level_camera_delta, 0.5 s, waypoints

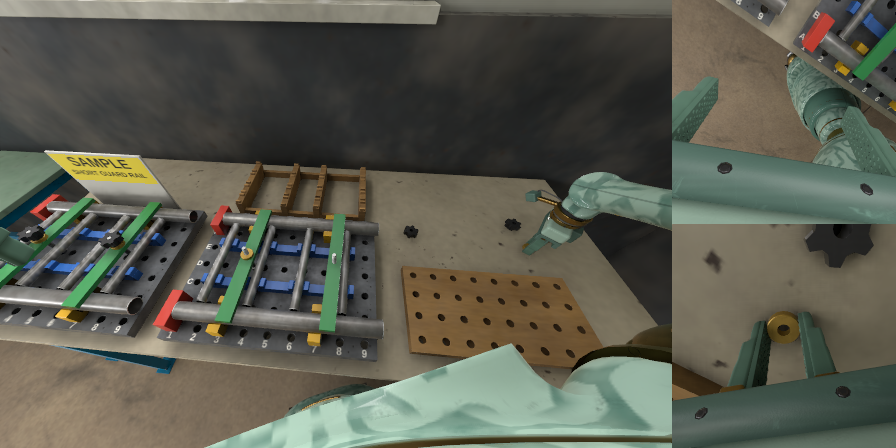R 556 535 356, -1 100 1, 69 0 72, 26. L -393 199 109, 1 100 0, 97 -1 26, 110. Base. Head -15 51. Camera 526, 0 77 63, 100 0 0

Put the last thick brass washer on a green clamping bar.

R482463497500500500474 L500500500 B500500500
